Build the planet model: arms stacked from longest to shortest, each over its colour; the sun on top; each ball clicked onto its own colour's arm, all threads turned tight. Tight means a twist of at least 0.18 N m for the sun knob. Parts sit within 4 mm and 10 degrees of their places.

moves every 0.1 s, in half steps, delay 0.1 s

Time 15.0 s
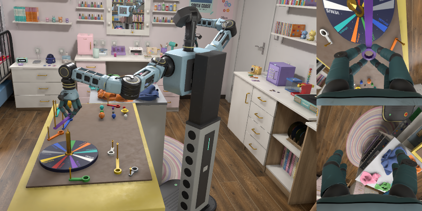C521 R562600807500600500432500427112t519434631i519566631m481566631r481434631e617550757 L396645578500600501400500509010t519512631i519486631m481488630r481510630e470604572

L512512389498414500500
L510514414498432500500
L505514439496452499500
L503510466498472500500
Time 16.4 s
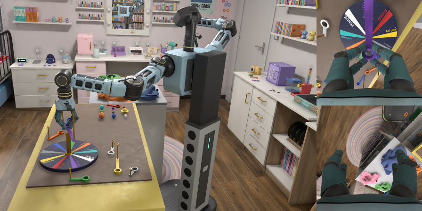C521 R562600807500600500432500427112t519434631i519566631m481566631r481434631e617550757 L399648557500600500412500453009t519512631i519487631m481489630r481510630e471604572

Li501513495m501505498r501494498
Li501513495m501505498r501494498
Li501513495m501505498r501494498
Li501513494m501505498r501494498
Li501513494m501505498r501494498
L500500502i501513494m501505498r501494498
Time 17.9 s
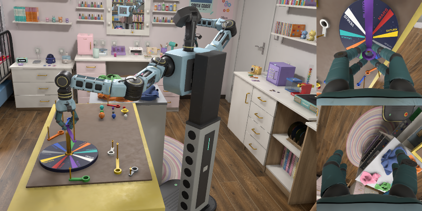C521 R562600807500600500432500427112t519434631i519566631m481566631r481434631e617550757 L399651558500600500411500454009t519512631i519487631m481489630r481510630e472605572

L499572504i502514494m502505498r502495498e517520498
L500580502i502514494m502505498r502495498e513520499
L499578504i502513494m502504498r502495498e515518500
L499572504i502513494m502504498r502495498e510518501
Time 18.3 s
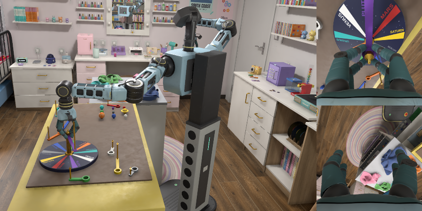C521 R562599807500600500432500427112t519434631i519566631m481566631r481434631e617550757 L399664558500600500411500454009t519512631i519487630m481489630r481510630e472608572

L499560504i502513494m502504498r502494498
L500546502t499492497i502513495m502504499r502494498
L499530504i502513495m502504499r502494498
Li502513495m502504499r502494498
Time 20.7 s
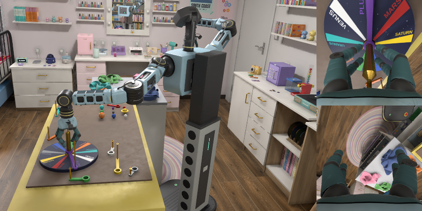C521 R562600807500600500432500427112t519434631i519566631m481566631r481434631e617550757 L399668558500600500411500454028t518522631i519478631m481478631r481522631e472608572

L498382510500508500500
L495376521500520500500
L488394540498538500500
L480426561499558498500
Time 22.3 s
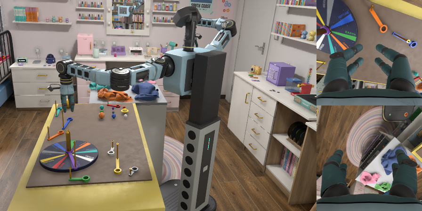C521 R562600807500600500432500427112t519434631i519566631m481566631r481434631e617550757 L385647609500600500472500596028t518522631i519478631m481478631r481522631e454597582

L471514596500594500500
L471514596500594500500
L471518596500594500500
L471524596502594500500
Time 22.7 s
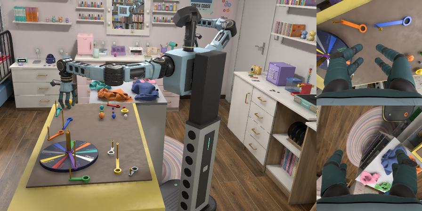C521 R562600807500600500432500427112t519434631i519566631m481566631r481434631e617550757 L380649626500600499529501596028t518522631i519478631m481478631r481522631e445594591

L471534596502594500500
L471546596502594500500
L471558596502594500500
L469568595500594500500
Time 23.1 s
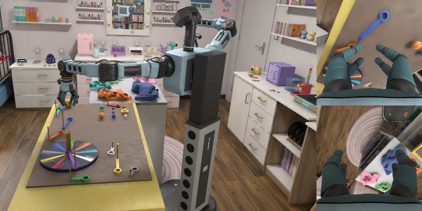C521 R562600807500600500432500427112t519434631i519566631m481566631r481434631e617550757 L375656643500600500576500565028t518522631i519478631m481478631r481522631e437593603

L470574593500592502500e467510572
L471576590501588502500e472512575
L476570576501574502500
L482560555502554500500
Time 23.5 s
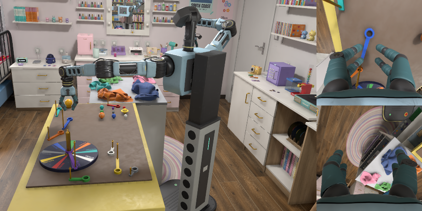C521 R562600807500600500432500427112t519434631i519566631m481566631r481434631e617550757 L371669658500600500599500517028t518522631i519478631m481478631r481522631e431596619

L487542534500534500500
L491526518500518502500
L494514509500508502500
hold
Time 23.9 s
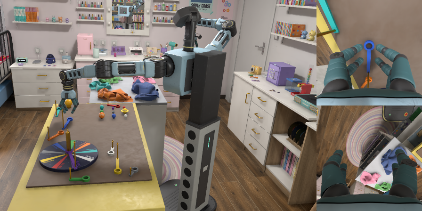C521 R562600807500600500432500427112t519434631i519566631m481566631r481434631e617550757 L370674663500600500600500501028t518522631i519478631m481478631r481522631e430599624

L495504503
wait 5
L496504501
L494506500
hold
hold
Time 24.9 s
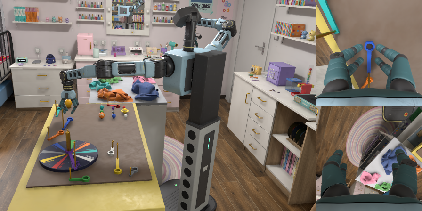C521 R562600807500600500432500427112t519434631i519566631m481566631r481434631e617550757 L370674663500600500600500501028t518522631i519478631m481478631r481522631e430599625

hold
L498518501500502498500
L498534500
L498552500
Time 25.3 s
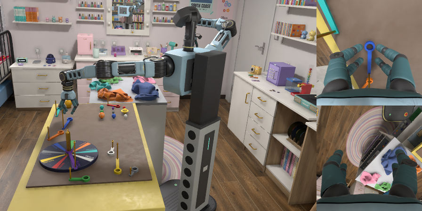C521 R562600807500600500432500427112t519434631i519566631m481566631r481434631e617550757 L370677663500600500600500500028t518522631i519478631m481478631r481522631e430600626

L496560501500502500500
L496556501
L496544501
L496526501
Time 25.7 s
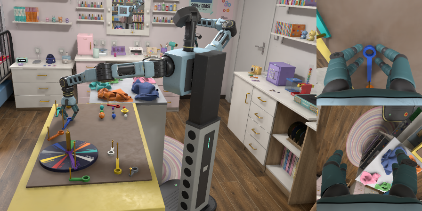C521 R562600807500600500432500427112t519434631i519566631m481566631r481434631e617550757 L370686663500600500600500499028t518522631i519478631m481478631r481522631e430604629

hold
hold
Lt500495500i500505500m500505500r500495500
hold
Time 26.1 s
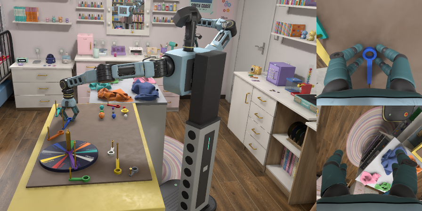C521 R562600807500600500432500427112t519434631i519566631m481566631r481434631e617550757 L370687663500600500600500499026t518521631i519479631m481478631r481521631e430605629

Lt500495500i500505500m500506500r500495500
Lt500495500i500505500m500506500r500495500
Lt500495500i500505500m500506500r500495500
Lt500495500i500505500m500506500r500495500
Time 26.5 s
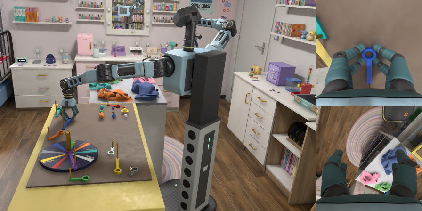C521 R562600807500600500432500427112t519434631i519566631m481566631r481434631e617550757 L370687663500600500600500499013t518514631i519485631m481483632r481515631e430605629

Lt500499500i500505500m500501500r500499500
Lt500501500i500506500
Li500506500m500501499
L496508501i500506499
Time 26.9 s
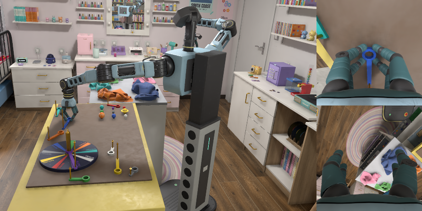C521 R562600807500600500432500427112t519434631i519566631m481566631r481434631e617550757 L370686663500600500600500499010t519514631i519489632m481484632r481515632e430605629

Li500507499
Lt500497499i500505498m500505499r500495498
Lt500494498i500510496m500509497r500489497
L498508501t500492497i500513494m500513496r500486495
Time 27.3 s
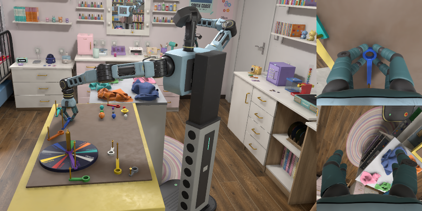C521 R562600807500600500432500427112t519434631i519566631m481566631r481434631e617550757 L370687663500600500600500499006t519513631i519491631m481486631r481515631e430605629

Lm500511495
hold
Li500510495m500510496
hold
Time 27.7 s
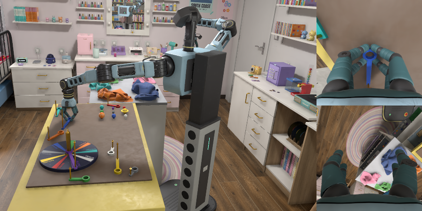C521 R562600807500600500432500427112t519434631i519566631m481566631r481434631e617550757 L370687663500600500600500499001t519510630i519493631m481487630r481515631e430605629

hold
L496486501500498500500
L497462497500494500500
L500438484500482500500
L504428468500466500500
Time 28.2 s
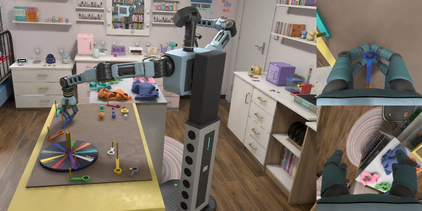C521 R562600807500600500432500427112t519434631i519566631m481566631r481434631e617550757 L370681662500600500600500503000t519510630i519494630m481487630r481515631e430602625

L511438449500444500500
L517454434500426498500
L520470423500412498500
L521476419500408498500
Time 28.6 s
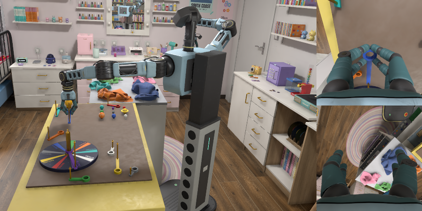C521 R562600807500600500432500427112t519434631i519566631m481566631r481434631e617550757 L373671651500600501591500542000t519510630i519494630m481487630r481515631e433597612

L521478417499406498500
L522478415499406498500
L522480415498404500500
L522480415500404500500
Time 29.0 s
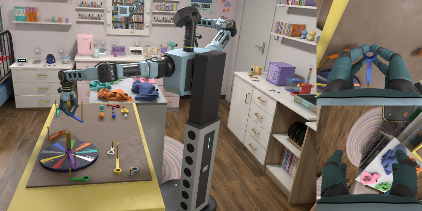C521 R562600807500600500432500427112t519434631i519566631m481566631r481434631e617550757 L377667636500600500553500585000t519510630i519494630m481487630r481515632e439596598

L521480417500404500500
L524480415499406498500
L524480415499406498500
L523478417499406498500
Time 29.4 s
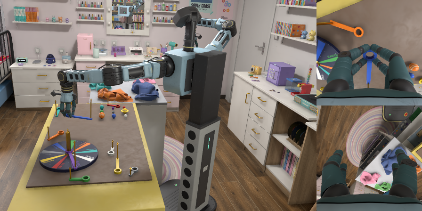C521 R562600807500600500432500427112t519434631i519566631m481566631r481434631e617550757 L381663620500600500498500600000t519510630i519494630m481487630r481515632e447596588

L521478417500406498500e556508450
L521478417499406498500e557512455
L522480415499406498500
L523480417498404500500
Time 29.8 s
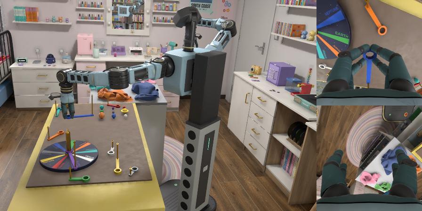C521 R562599807500600500432500427112t519434631i519566631m481566631r481434631e617550757 L386658605500600500443500582000t519509629i519494630m481487630r481515631e455597580

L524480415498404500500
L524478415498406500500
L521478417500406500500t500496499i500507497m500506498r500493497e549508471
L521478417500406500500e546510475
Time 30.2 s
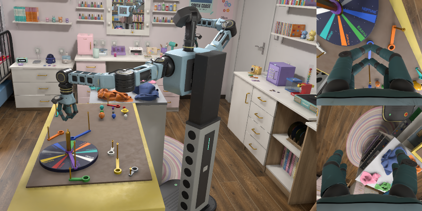C521 R562600807500600500432500427112t519434631i519566631m481566631r481434631e617550757 L390654590500600500407500537000t519509629i519496629m481493628r481506629e463598575

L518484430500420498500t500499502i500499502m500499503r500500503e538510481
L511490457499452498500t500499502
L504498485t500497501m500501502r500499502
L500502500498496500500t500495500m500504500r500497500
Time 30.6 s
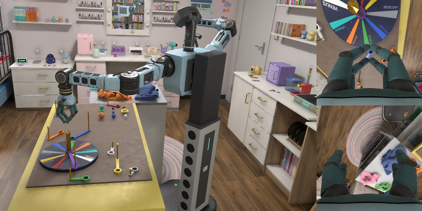C521 R562599807500600500432500427112t519434631i519566631m481566631r481434631e617550757 L392651580500600500400500502000t519508631i519494631m481492631r481507631e467599573

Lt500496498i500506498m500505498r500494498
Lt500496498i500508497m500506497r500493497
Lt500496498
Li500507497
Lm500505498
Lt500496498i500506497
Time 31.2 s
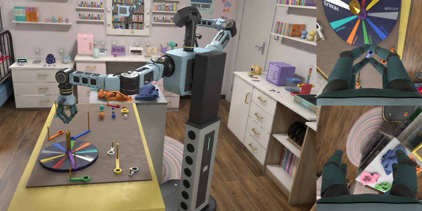C521 R562600807500600500432500427112t519434631i519566631m481566631r481434631e617550757 L393651580500600500400500502000t519507631i519495631m481493631r481506631e467599573

hold
Lt500497498
Li500505498r500495498
hold
Lt500497499m500504498
L499504504500502500500
L500508506500504500500t500498499i500503498m500503498r500497498
L500510508500506500500t500501499i500499499m500500499r500500499
L502512509500506500500t500507500i500491500m500493500r500508500
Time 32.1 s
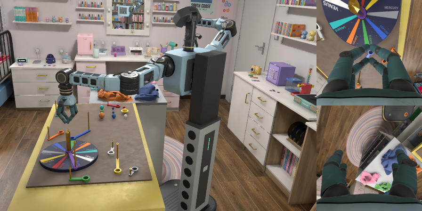C521 R562600807500600500432500427112t519434631i519566631m481566631r481434631e617550757 L393652581500600500400500504000t519508631i519494631m481493631r481506631e467599573

L501514511500508500500t500504500i500494500m500496500r500505500
L501514511500508500500t500509500i500490500m500491500r500510500
L501514511500508500500t500504500i500495500m500496500r500505500
L502514509500508500500t500507500i500492500m500492500r500508500
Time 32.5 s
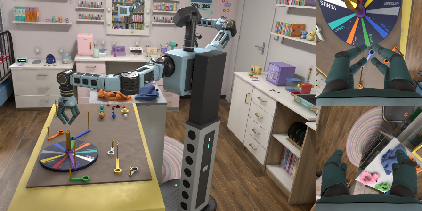C521 R562600807500600500432500427112t519434631i519566631m481566631r481434631e617550757 L393654583500600500400500509015t519516631i519485631m481485631r481515631e467599573

L502514509500508500500t500503500i500496500m500495500r500504500
L501514511500508500500t500505500i500494500m500494500r500506500
L501514511500508500500i500497500
L501514511500510500500t500505500i500495500m500495500r500505500
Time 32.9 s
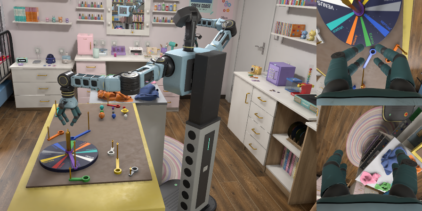C521 R562600807500600500432500427112t519434631i519566631m481566631r481434631e617550757 L394656584500600500401500514025t519521631i519479631m481479631r481521631e467599573

L501514511500510500500t500503500
L501514511500508500500t500505500i500495500m500495500r500505500
L501514511500508500500t500503500r500503500
L501514511500508500500t500505500i500495500m500495500r500505500
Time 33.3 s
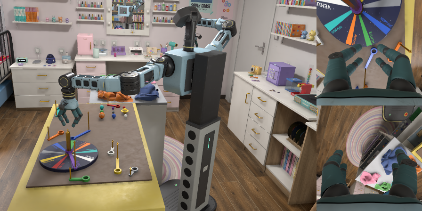C521 R562600807500600500432500427112t519434631i519566631m481566631r481434631e617550757 L394659585500600500402500519035t519526631i519475631m481474631r481525631e468599573

L501514511500508500500t500502500i500497500m500497500r500503500
L501514511500508500500t500505500i500494500m500495500r500506500
L501514511500508500500t500502500i500497500m500497500r500503500
L503514511500508500500t500506500i500494500m500494500r500506500
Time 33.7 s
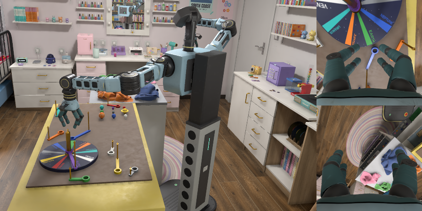C521 R562600807500600500432500427112t519434631i519566631m481566631r481434631e617550757 L395661587500600500403500524044t519530631i519470631m481470631r481530631e468599573

L503514511500508500500t500502500i500497500m500497500r500503500
L502514509500508500500t500506500i500494500m500494500r500506500
L502514509500510500500t500502500i500497500m500497500r500503500
L501514511500510500500t500506500i500494500m500494500r500506500
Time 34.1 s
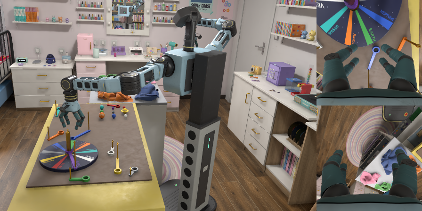C521 R562600807500600500432500427112t519434631i519566631m481566631r481434631e617550757 L396663588500600500404500529054t519535631i519465631m481465631r481535631e468599573

L501514511500508500500t500502500i500497500m500497500r500503500
L501514511500508500500t500506500i500494500m500493500r500507500
L501514511500508500500t500502500i500498500m500498500r500502500
L501514511500508500500t500507500i500493500m500493500r500507500
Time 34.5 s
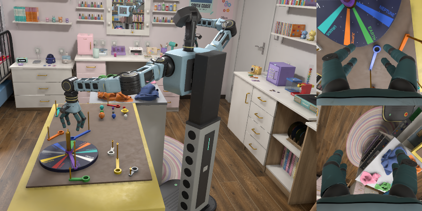C521 R562600807500600500432500427112t519434631i519566631m481566631r481434631e617550757 L396665590500600500406500534064t519540631i519460631m481460631r481540631e468599573

L501514511500508500500t500502500i500497500m500498500r500502500
L501514511500508500500t500506500i500493500m500493500r500507500e509510496
L501516511500510500500t500502500i500498500m500498500r500502500
L503520511500510500500t500506500i500494500m500493500r500507500
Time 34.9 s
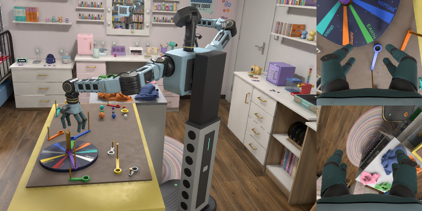C521 R562600807500600500432500427112t519434631i519566631m481566631r481434631e617550757 L397667592500600500408500539074t519545631i519455631m481455631r481545631e468600573

L505526514500512500500t500502500i500498500m500498500r500502500
L504532517500514500500t500504500i500495500m500495500r500505500
L504538517500516500500t500503500
L502532515500514500500
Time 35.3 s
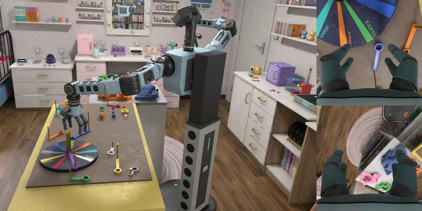C521 R562600807500600500432500427112t519434631i519566631m481566631r481434631e617550757 L398672594500600500412500547082t519549631i519451631m481451631r481549631e467600573

L502522509
hold
L499506504
hold
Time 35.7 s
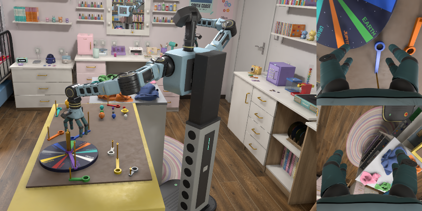C521 R562600807500600500432500427112t519434631i519566631m481566631r481434631e617550757 L398675595500600500413500550084t519550631i519450631m481450631r481550631e467600573

hold
L498502501
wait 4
L500502502
hold
hold
L500502502
hold
hold
L497518503499502498500
L497536503
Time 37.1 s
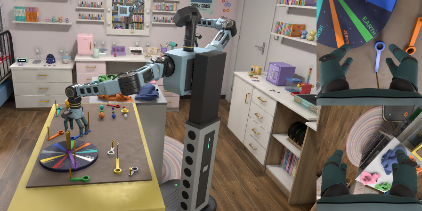C521 R562600807500600500432500427112t519434631i519566631m481566631r481434631e617550757 L398674595500600500413500550084t519550631i519450631m481450631r481550631e466599574

L497552503
L499560504
L500554502e495508503
L500542502t500499500m500501500
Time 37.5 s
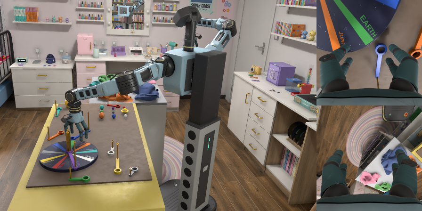C521 R562600807500600500432500427112t519434631i519566631m481566631r481434631e617550757 L398683596501600499414501551085t519550631i519450631m481450631r481550631e463599576

L498532501t500495500i500507501m500507500r500495500
L496530501t500493501i500512502m500511501r500491501
L493528502t500491500i500516502m500513500r500487500
L493526502i500515502m500509500r500491500
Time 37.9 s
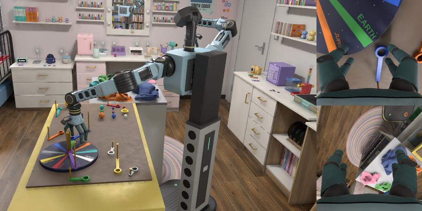C521 R563600807500600500432500427112t519434631i519566631m481566631r481434631e617550757 L398684596503600496414504551082t519545631i519447629m481457631r481545632e460599577

L493524504t500492499i500520502m500510499r500490499
L491524504t500491500i500525502m500510499r500489499
L491522504t500501500i500514502m500496500r500502499
L488522505t500501500i500514503m500496500r500503500
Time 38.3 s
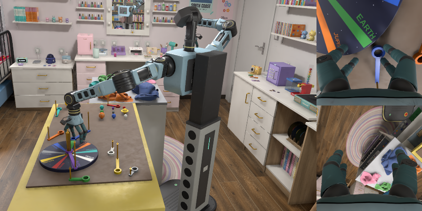C521 R563600807500600500432500427112t519434631i519566631m481566631r481434631e617550757 L397685596504600496414505551073t519535631i519446629m481468631r481533631e459599578

L488522505t500502500i500519503m500495500
L488520505t500497500i500516503m500501500r500499500
L490520506i500521503
L490520506t500495500i500521503m500504500r500496500
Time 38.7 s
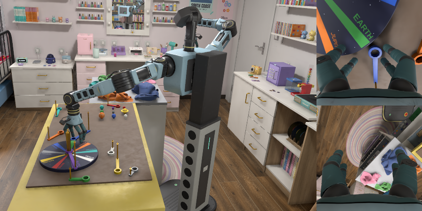C521 R563600807500600500432500427112t519434631i519566631m481566631r481434631e617550757 L396685597504600496414505551080t519536631i519441628m481464631r481536631e458599579

L490518506r500496500
L488518505t500495500i500522504m500505500r500495500
L488518507r500496500
L488516507i500516505m500504500r500496500
